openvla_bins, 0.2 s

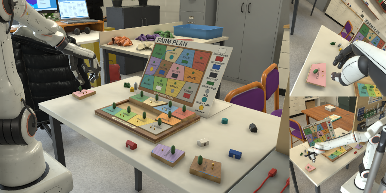R -273 -81 1320, 10 92 38, 87 -27 41, 24, tips 21 44 177, 34 89 179, 9 89 178, -14 57 94, -30 56 84. Base. Camera 1284, -1 -93 -35

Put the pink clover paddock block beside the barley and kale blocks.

105 124 146 127 106 120 45 128 128 128 128 128 128 128 128 128 128 128 128 128 128 128 128 128 128
